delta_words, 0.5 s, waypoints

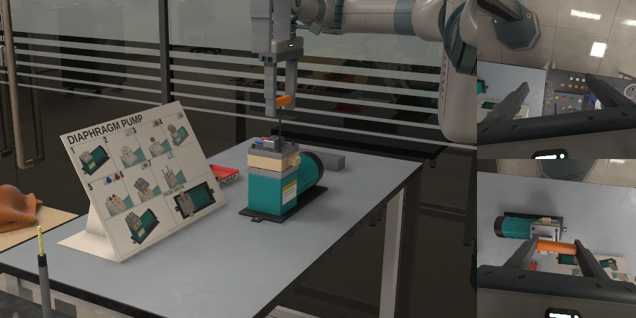R 101 356 1564, 0 100 0, -56 0 -83, 79. L 46 108 903, 0 100 0, -25 0 -97, 128. Base. Camera 640, 0 30 96, 100 0 0

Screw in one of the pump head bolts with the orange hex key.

R down 4 ccw 1 close 10 L right 1 away 1 tipaway 0 B500500500
